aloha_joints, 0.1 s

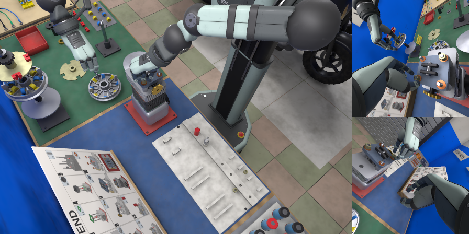R joints 116 11 35 50 -4 -68 -80, 614 -75 295, -1 0 -100, -1 100 0, 11, tips 13 23 104, 13 56 106, 5 37 63, -8 34 56. L joints 129 24 57 110 39 -1 -39, 504 31 269, -1 1 -100, -79 61 1, 10, tips 12 -23 104, 13 -56 105, 5 -37 61, -8 -34 55. Torso joints 824. Base. Camera 723 452 880, -31 -37 -88, -80 59 4
[2.257, 0.420, 0.995, 1.913, 0.672, -0.016, -0.688, 0.13, 0.012, -0.023, 0.104, 0.013, -0.056, 0.105, 0.005, -0.037, 0.061, -0.008, -0.034, 0.055, 2.029, 0.187, 0.605, 0.867, -0.071, -1.188, -1.394, 0.13, 0.013, 0.023, 0.104, 0.013, 0.056, 0.106, 0.005, 0.037, 0.063, -0.008, 0.034, 0.056, 0.824, 0.000, 0.000, 0.000]

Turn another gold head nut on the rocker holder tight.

[2.292, 0.258, 1.028, 1.930, 0.920, 0.105, -0.143, 0.13, 0.012, -0.023, 0.104, 0.013, -0.055, 0.105, 0.005, -0.037, 0.061, -0.008, -0.034, 0.055, 2.027, 0.187, 0.605, 0.864, -0.071, -1.188, -1.394, 0.13, 0.013, 0.023, 0.104, 0.013, 0.056, 0.106, 0.005, 0.037, 0.063, -0.008, 0.033, 0.055, 0.824, 0.000, 0.000, 0.000]
